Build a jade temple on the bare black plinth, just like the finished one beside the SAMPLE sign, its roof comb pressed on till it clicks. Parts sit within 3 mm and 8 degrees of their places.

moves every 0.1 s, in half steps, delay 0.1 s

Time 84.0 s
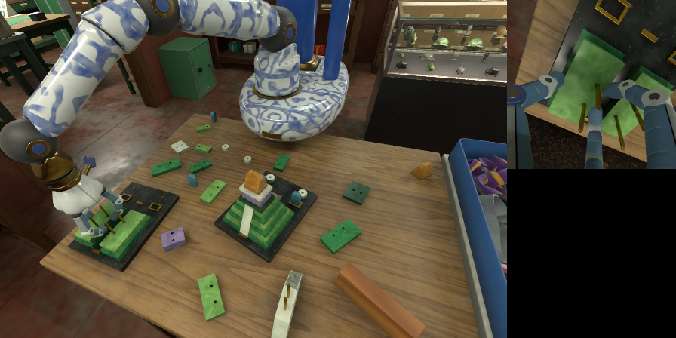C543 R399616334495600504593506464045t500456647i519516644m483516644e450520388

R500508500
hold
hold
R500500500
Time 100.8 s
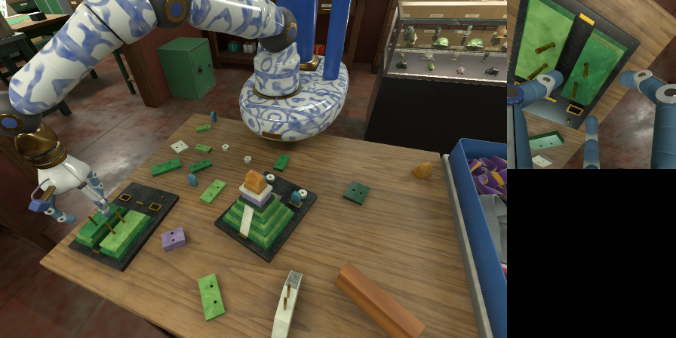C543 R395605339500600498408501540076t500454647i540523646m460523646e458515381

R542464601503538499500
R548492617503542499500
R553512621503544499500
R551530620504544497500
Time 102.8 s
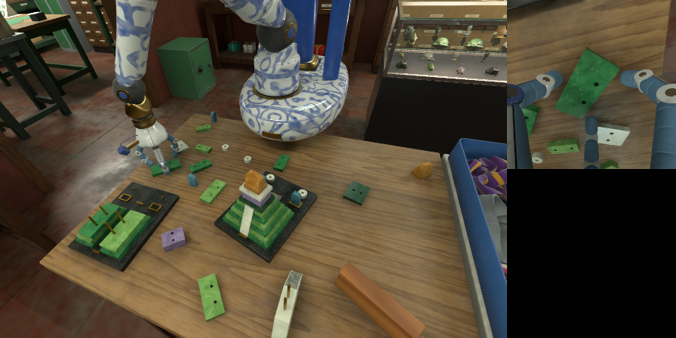C543 R418624394500600501456499590077t500454647i540523646m460523646e462493395

Rt500505500i496498500
Rt500505500i496498500m504498500
Rt500505500i496498500m504498500
Rt500505500i496498500m504498500
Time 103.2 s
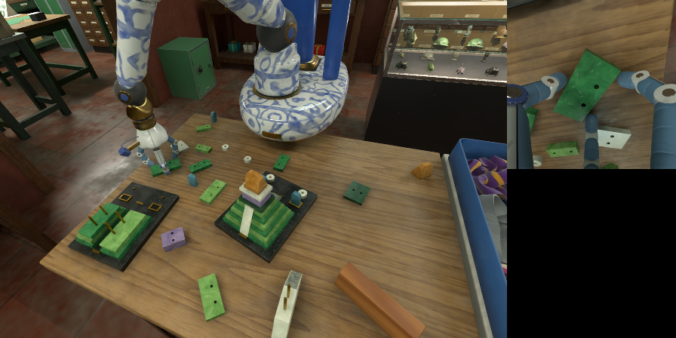C543 R418624394500600501456499590067t500460647i537521646m464521646e462493395

Rt500501500i496498500m504497500
Rt500499500i496498500m504497500
Ri496498500m504497500
Ri496498500m504497500
Ri496497500m499500500
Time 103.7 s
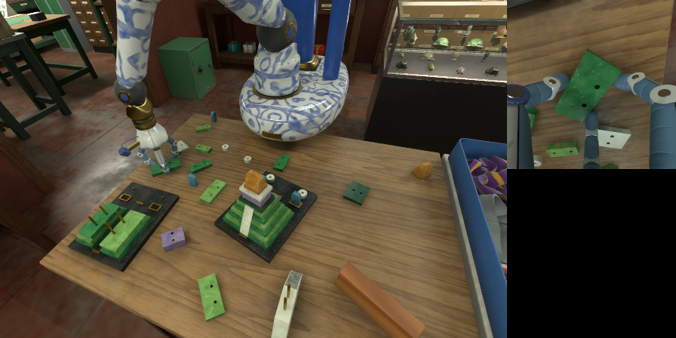C543 R418624394500600501456499590060t500461647i533519646m469518647e462493395

Ri496497500
Ri496497500
Ri496497500
Ri496497500
Rt500503499i497498499m503498499
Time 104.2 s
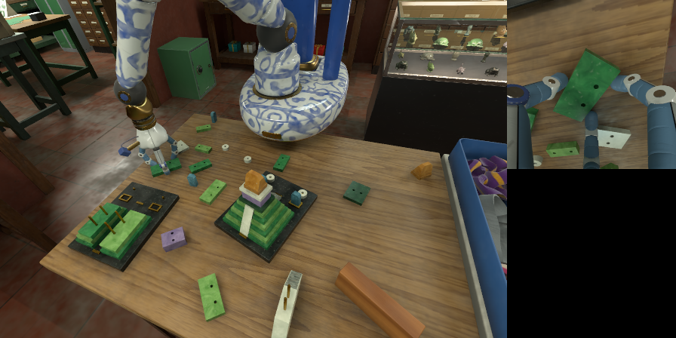C543 R417624394500600501456499590058t500460647i529517647m468518647e462493395

Rt500509498i491494497m510494497
Rt500514497i486491494m516491495
Rt500515496i485490494m515491495
Rt500516496i488489495m510491496
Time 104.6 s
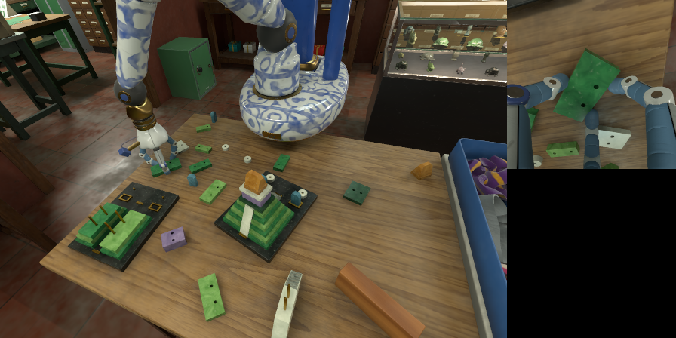C543 R418624394500600501456499590049t500462646i523516645m475517645e462493395

R500498500t500517495i493489496m505491497
R500484496500498500500t500515496i496488497m503490498
R499466484500494500500m502490498
R495448455498484499500t500516496i497487497m502489498
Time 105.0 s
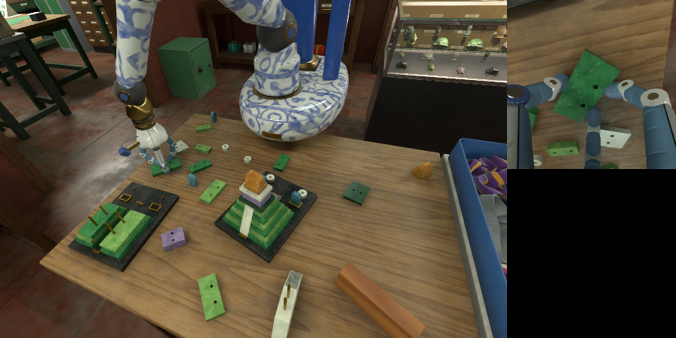C543 R418623394500600501456499590043t500462646i519515644m479516644e462493396

R490438424498474499500
R486438400500468500500
R485440388500464500500i498487497m501490498
R485444379498460499500i491492495m508493496
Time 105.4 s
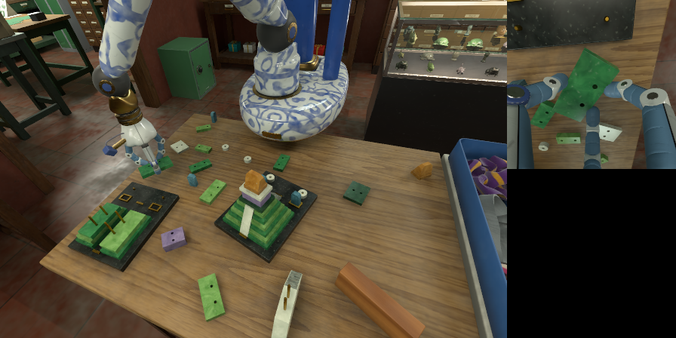C543 R416611380500600500442500581043t500461647i519514644m479515644e469489392

R485450379498458499500
R484458377498458499500
R484464377498460499500i493490496
R486476382498462499500
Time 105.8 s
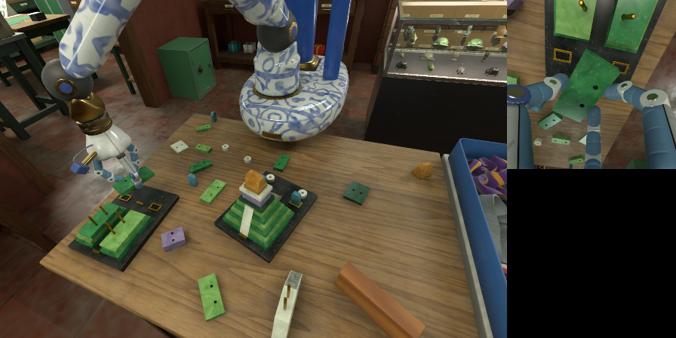C543 R413601354501600501420500560041t500462647i517516644m481515644e472493386

R487490394498464499500
R490510424497474501500i495489497
R493524459497484501500m505491498
R497518483
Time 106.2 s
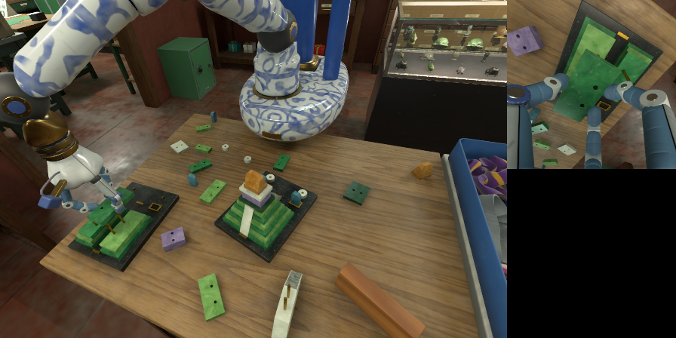C543 R410598332501600501408501539041t500462647i516515644m481515643e468505379

hold
hold
hold
Ri495488496
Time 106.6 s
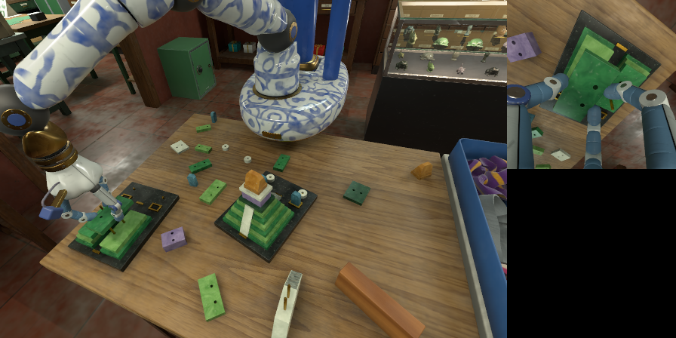C543 R410601330501600500407501536041t500462647i517515644m481515644e467508378

R500500500
R500500500501500498500m504490497
R498502499502498496500
R498504499
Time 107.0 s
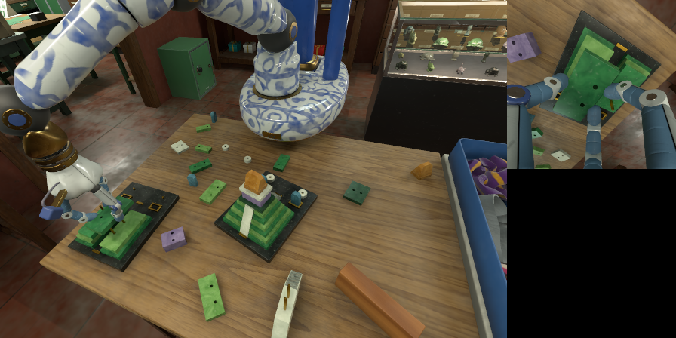C543 R410601330502600500407501536041t500461647i517515644m481515644e467508378

R498508499
R500510500
R500510500
R500508500i496487496
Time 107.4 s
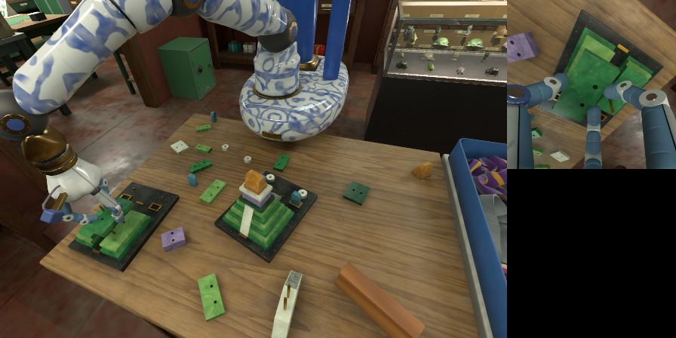C543 R409603330503600501406502535041t500461647i517515644m481515644e466510377

R500508500
R500510500
R500510500
R500510500
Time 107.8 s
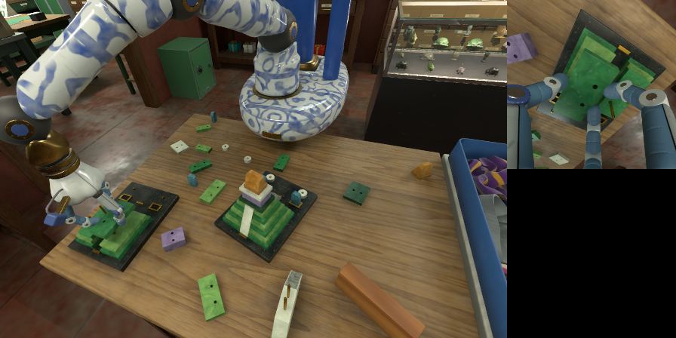C543 R409605330503600501406502535041t500461647i517514644m481515644e466511377

R500510500
R500510500i496488496m503490496
R500508500
R500508500
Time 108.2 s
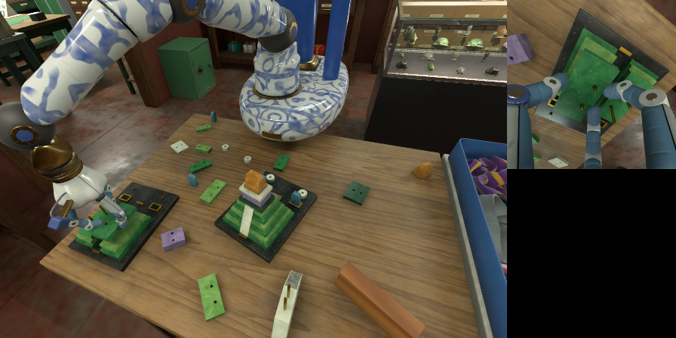C543 R409607330503600501406502535041t500461647i517514644m481515644e465513377

R500508500
R502510501m502490498
R502510501
R500510500
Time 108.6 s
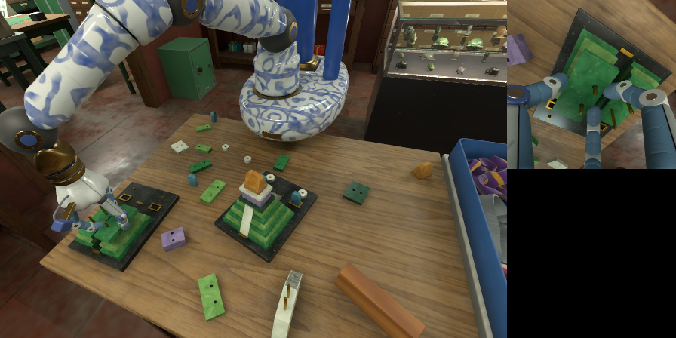C543 R409609330503600501406502535041t500461647i517514644m481514643e465514376

R500510500
R500510500
R501508503i497487497
R500508500
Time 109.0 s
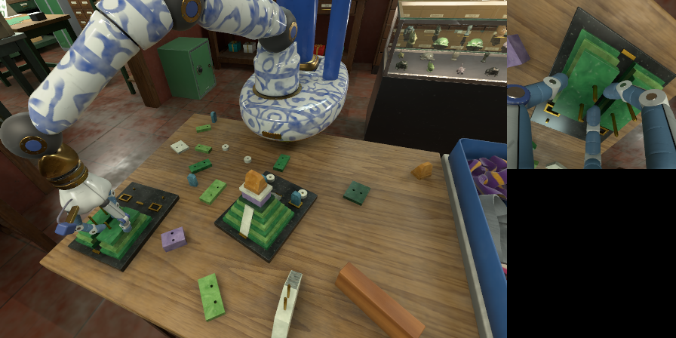C543 R409612330503600501406502535041t500461647i517514644m481514644e465515376

R500510500
R500510500
R500508500
R500504500
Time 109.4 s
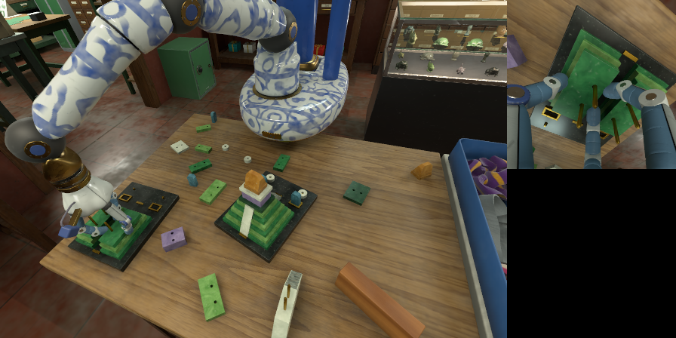C543 R409614330503600501406502535041t500461647i517514644m481514644e464516376

R502504501
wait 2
R500498500i498487496m501490498
hold
R500500500
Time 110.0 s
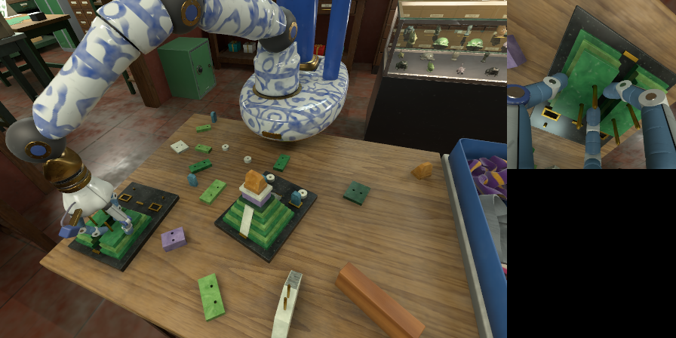C543 R409614330503600501406502535041t500461647i517514644m481514644e464516376

hold
Rt500510498i499493499m501495499
Rt500502500i500499500m500499500
Rt500499500i501500500m499500500
Rt500499500i501500500m498500500
Rt500498500i502500500m497501500
Rt500498500i503501500m497501500
Rt500493499i513505501m488505501
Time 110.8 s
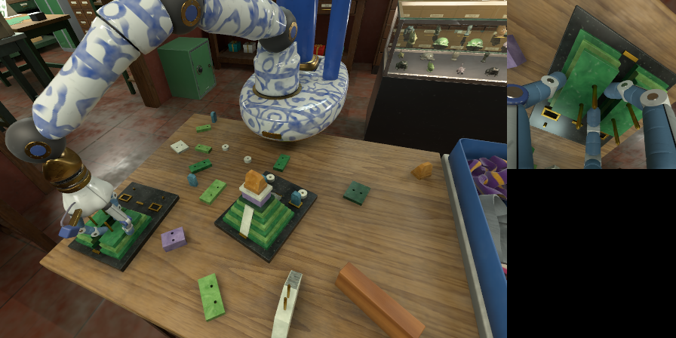C543 R409614330503600501406502535046t500458647i518516644m479516644e464516376

Ri521507502m485506502
R500500500t500498500i517506502
Rt500502500i509503501
R500494500t500504500
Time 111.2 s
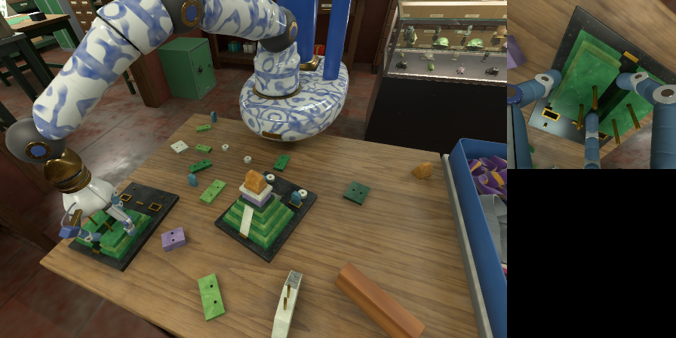C543 R409614330503600501406502535071t500452647i536522646m465521646e464516376

R500476500t500504500m498500501
R504456502502500501500i499499500m499500500
R508436506502502501500t500503500i496497500m504497500
R523432516t500501500i499499500m500499500
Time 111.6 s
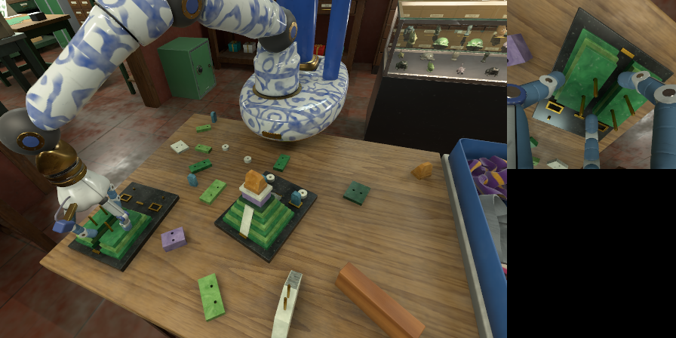C543 R410608330502600501407502536070t500457647i537522646m463522646e465514376

R547444532500504500500
R570468547500506500500m498501500
R588490561502508501500
R598510568502510501500i501500500
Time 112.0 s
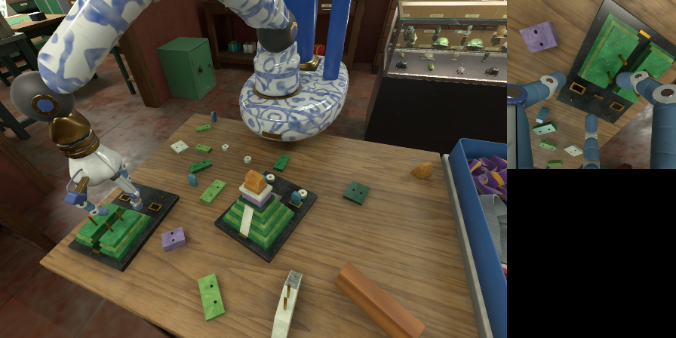C543 R421599337502600500408501539068t500458647i536521646m463521646e473498380

R598524568502510501500
R597532567502508501500
R595538566502508501500
R592540562502508501500
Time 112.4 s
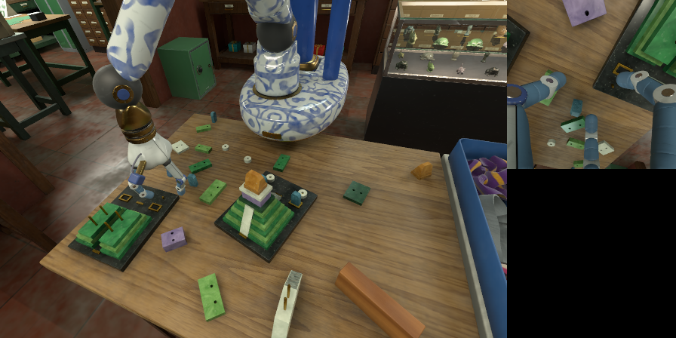C543 R441604351500600500411500545069t500458647i537521646m463521646e485485386

R581540557501508498500
R568538548501506498500
R548532534
R529522518502502501500
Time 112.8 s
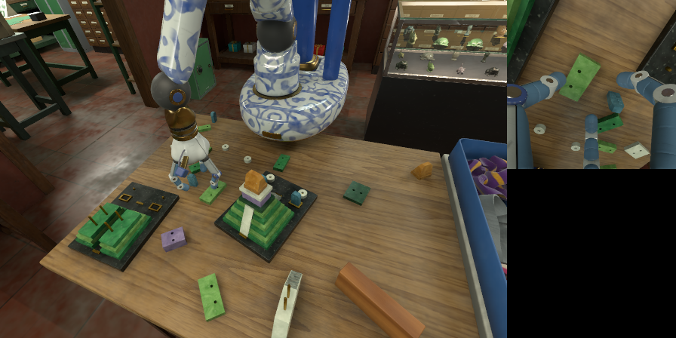C543 R457613363500600500413500549069t500458647i537521646m463521646e491481389

R512510508
R504502502
hold
hold
R498516499498500499500
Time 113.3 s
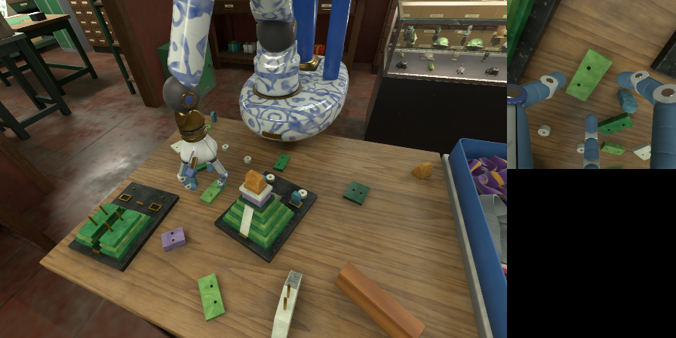C543 R460615364500600501413499550069t500458647i537521646m463521646e491481388

R496530500
R497538501498500499500
R500534500
R499528502
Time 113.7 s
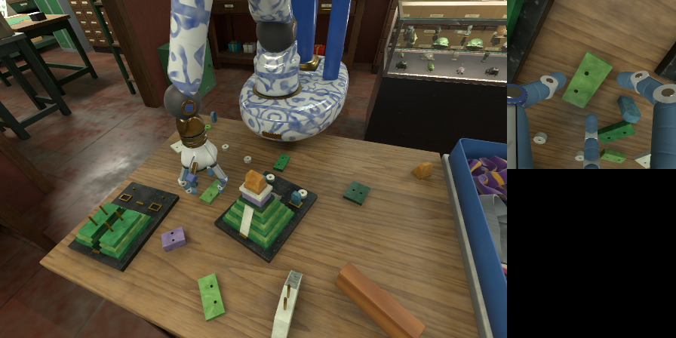C543 R459620364500600500413500550069t500458647i537521646m463521646e488484386

R500518500t500503500i498499500m502499500
R500508500t500505500i496498500m504498500
Rt500505500i496498500m504498500
Rt500505500i496498500m504498500
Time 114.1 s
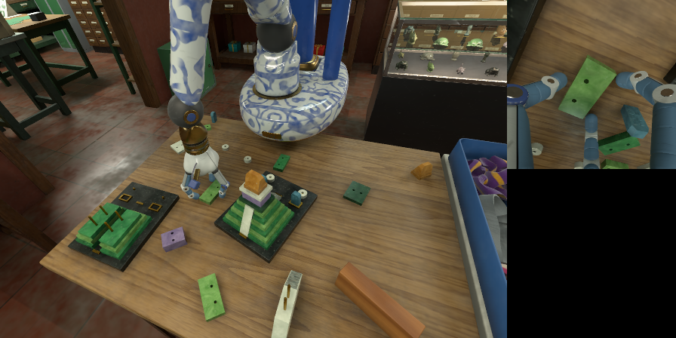C543 R459624364500600500413500550065t500460647i535520646m464520646e485487384

R500500500t500505500i496498500m504498500
Rt500505500i496498500m504498500
Rt500505500i496498500m504498500
Rt500499500i496498500m504498500
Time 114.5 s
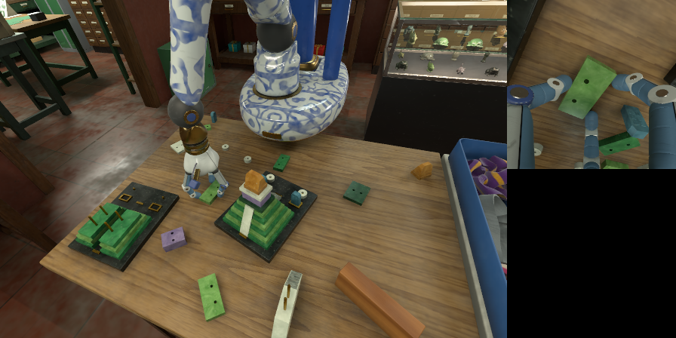C543 R459624364500600500413500550054t500466647i531518646m469518646e485487384

Rt500499500i496497500m504497500
Ri496497500m499500500
Rt500505499i498498499m502498499
Rt500510497i493495497m508495497
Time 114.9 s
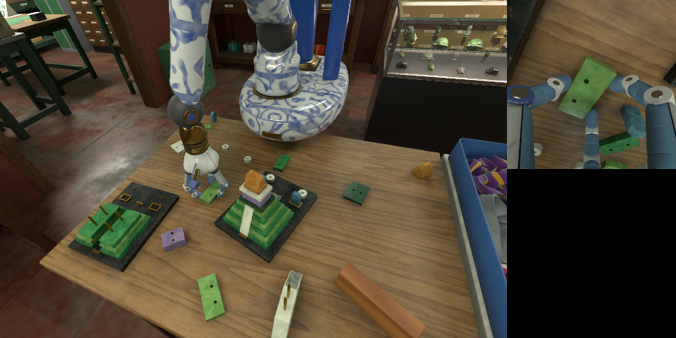C543 R459624364500600500413500550050t500465647i527516647m472517647e485487384

Rt500515495i487492494m515491494
Rt500515495i486490494m515490494
Rt500516495m510490496
Rm507491496
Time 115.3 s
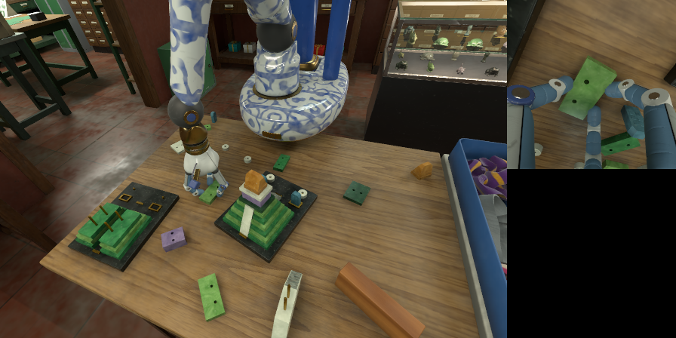C543 R459624364500600500413500550037t500467646i518515644m482515644e485487384

R500496500t500515495i495491497m504491497
R498482499i493491497m507491497
R494464499
R476444490
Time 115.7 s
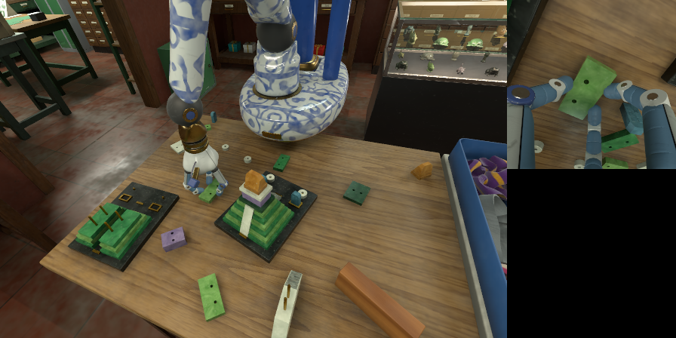C543 R459622364500600500413500550037t500467646i517515644m483515644e486486385

R454430480501498498500
R427430467499494497500
R406438459498494499500
R395450456498494499500
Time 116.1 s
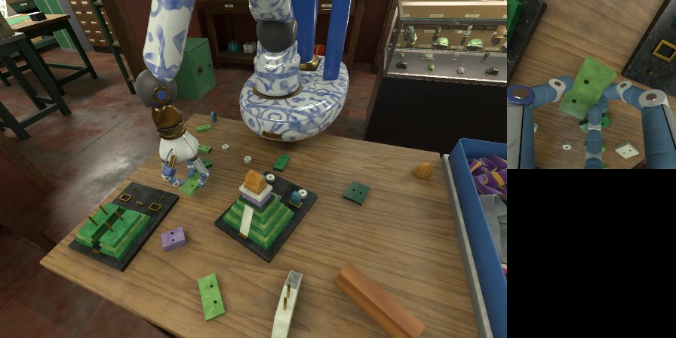C543 R448608359501600499412502547036t500467646i516515644m483515644e488481389

R391458454498492499500
R389468453498492499500
R388476452498494499500
R388482450498494499500
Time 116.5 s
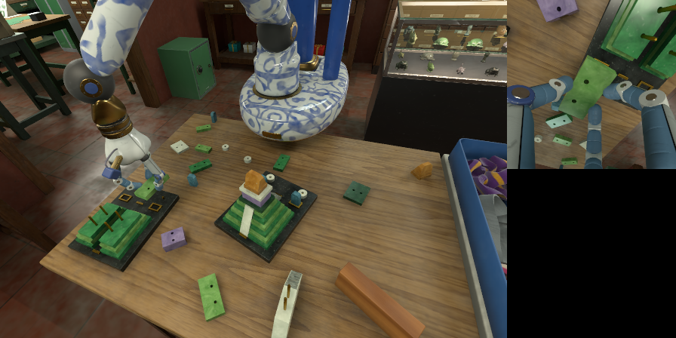C543 R425600349502600499410503543036t500467646i516515644m483515644e479487387

R388488450497492501500
R396496454497492501500
R406504459497494501500
R433512470497496501500
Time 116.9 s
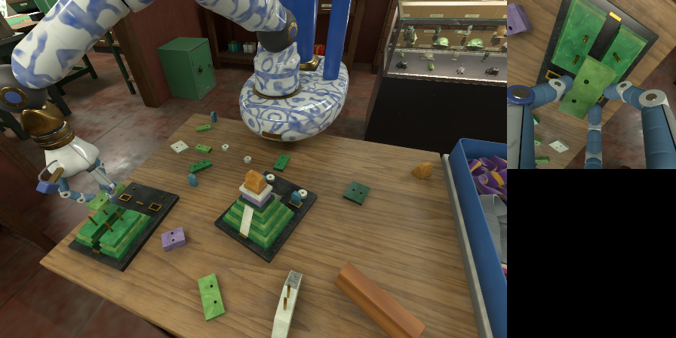C543 R402598340504600499408504538036t500467646i516515644m483515644e465503383

R458516482
R482512491
hold
R500500500
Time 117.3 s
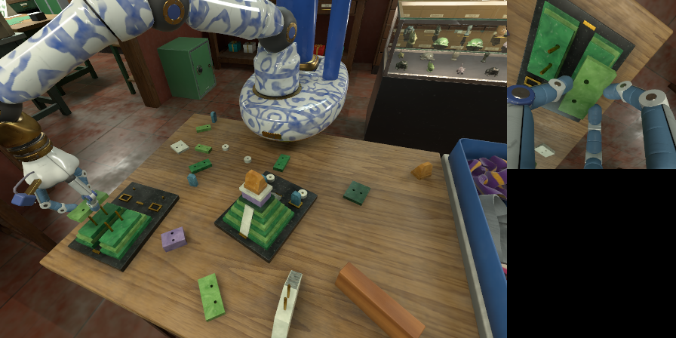C543 R394601336503600498407504537036t500467646i516515644m483515644e457516382

hold
hold
R501498498499498502500
R504500497501498503500
R504500497
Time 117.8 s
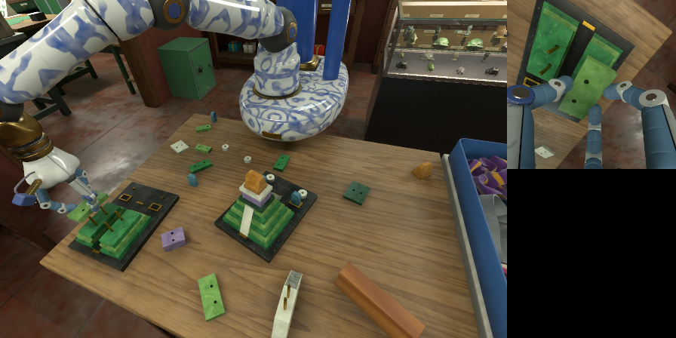C543 R394601336503600498407503536036t500467646i516515644m483515644e457516382

R504500497501500503500
R503502499501500503500
R503506499
R500510500
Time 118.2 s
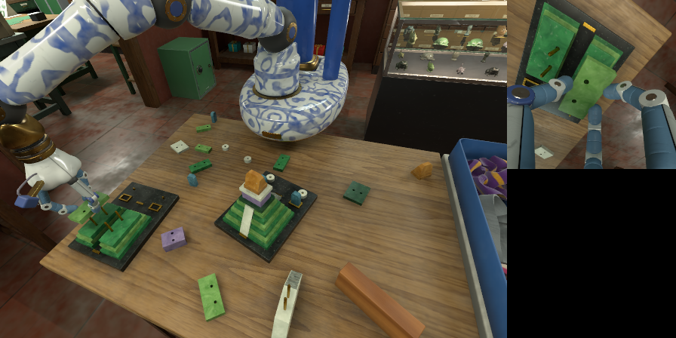C543 R395601336501600499407501536036t500467646i516515644m483515644e458515381

R500510500
R500510500
R500510500
R500510500
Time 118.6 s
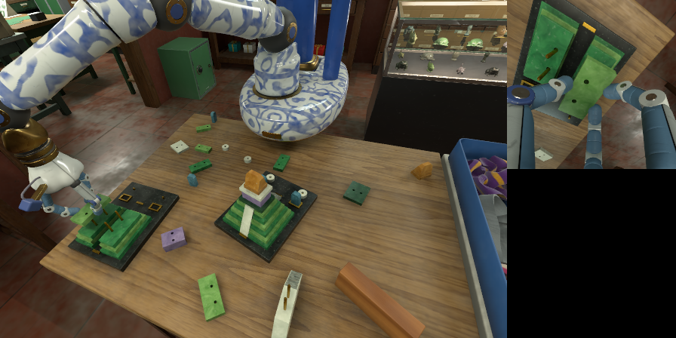C543 R395603336501600499407501536036t500467646i516515644m483515644e458516381

R499510502
R500510500
R500508500
R500508500
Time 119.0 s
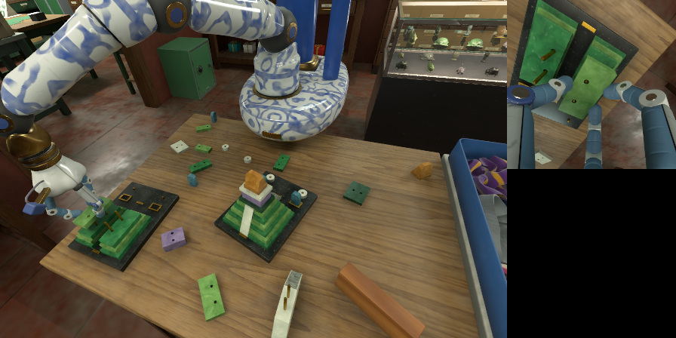C543 R395606336501600499407501536036t500467646i516515644m483515644e457517381

R500508500
R500510500
R500510500
R502510501
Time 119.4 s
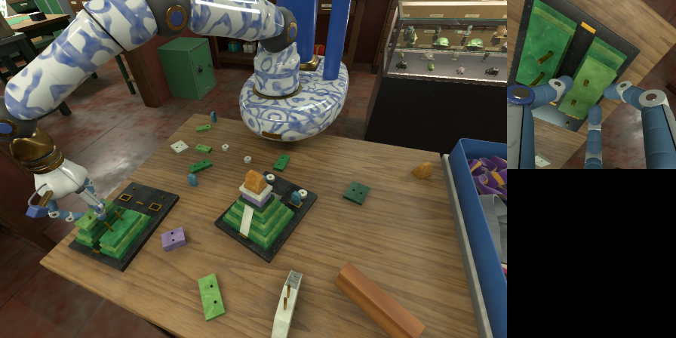C543 R395608336501600499407501536036t500467646i516515644m483515644e457518380

R500510500
R500510500
R500508500
R500508500
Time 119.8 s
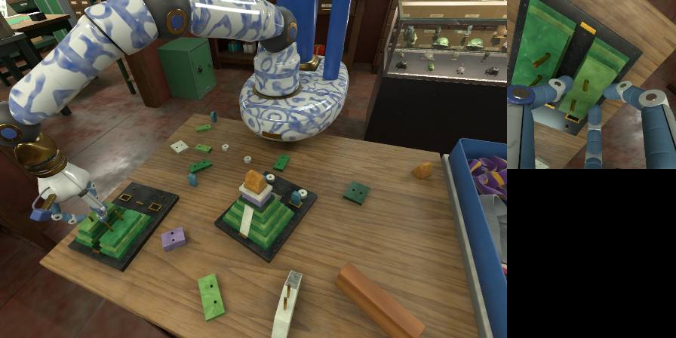C543 R395610336501600499407501536036t500467646i516515644m483515644e457520380

R500508500
hold
hold
R500500500
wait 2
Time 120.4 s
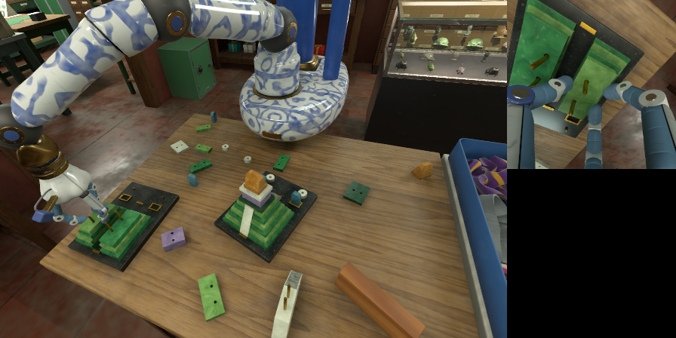C543 R395611336501600499407501536035t500467646i516515644m484515644e457520380

hold
R500500500
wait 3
Rt500511497i496494497m504494497
Rt500503499i499498499m501498499
Rt500499500i501500500m499500500
Rt500499500i501500500m499500500
Rt500498500i502501500m498501500
Rt500498500i503501500m497501500
Rt500494500i510504501m490504501
Rt500494500i514504502m486504502
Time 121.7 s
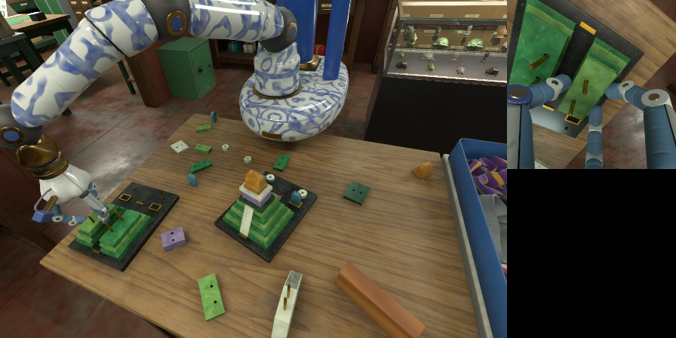C543 R395611336501600499407501536042t500464647i519517644m481517644e457520380

Rt500497500i512503502m488503502
Rt500501500i508501502m492501502
R500494500i504500501m496500501
R500478500t500501500
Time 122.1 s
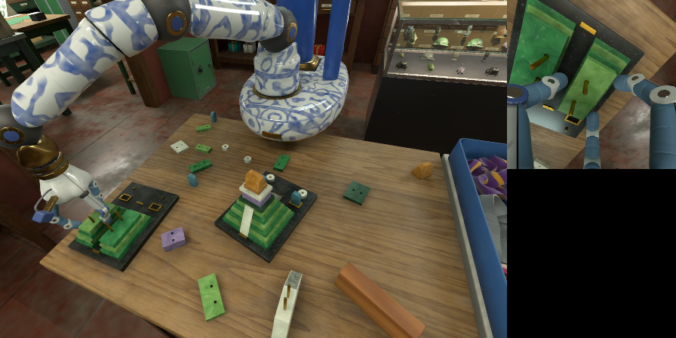C543 R395611336501600499407501536061t500460647i532520646m468520646e457520380

R503462499500498500500t500497500i504501500m496501500
R518446491500494500500
R540444477500488500500
R568456460502480501500m498501500
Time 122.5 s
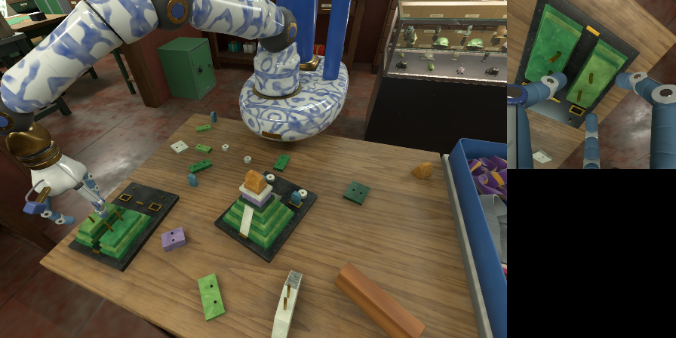C543 R397603334501600498406501533067t500458647i535521647m465521647e459516381

R593476445502474501500
R607496436503470499500
R608508437501468498500
R608516437500468500500
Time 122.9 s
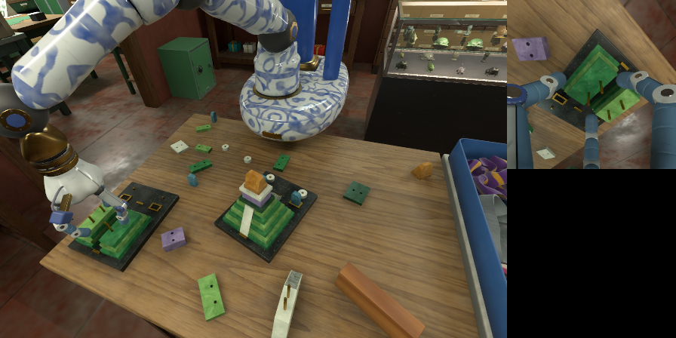C543 R417599323500600500401500515068t500458647i536521647m464521646e469507377

R608522437500468500500
R607528436500468500500
R607532436500470500500
R605534440500470500500
